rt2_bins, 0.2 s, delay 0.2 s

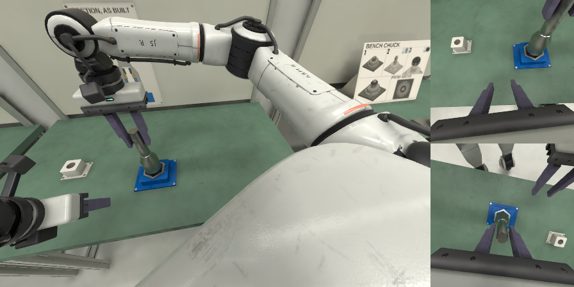R 505 -73 993, 0 0 -100, 48 87 0, 39. L 455 104 901, 41 -21 -89, -44 -90 0, 49. Base. Camera 130 -52 1301, 52 -45 -73, -65 -76 0

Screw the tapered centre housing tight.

0 128 128 128 128 127 193 176 128 128 128 128 128 128 158 128 128 128
